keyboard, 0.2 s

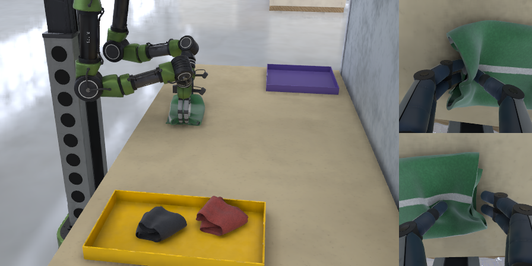R -59 741 1714, 0 100 0, -9 0 -100, 51, tips 0 -37 145, 12 31 147, -12 31 147. L -47 743 1903, 0 100 0, -2 0 -100, 7, tips 0 14 143, 12 -9 147, -12 -10 147. Base. Camera 1571, 0 43 90, 100 0 0

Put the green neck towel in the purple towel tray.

R> r1 s3 z9 thumb 0 1 0 index 0 -2 0 middle 0 -2 0 L> x7
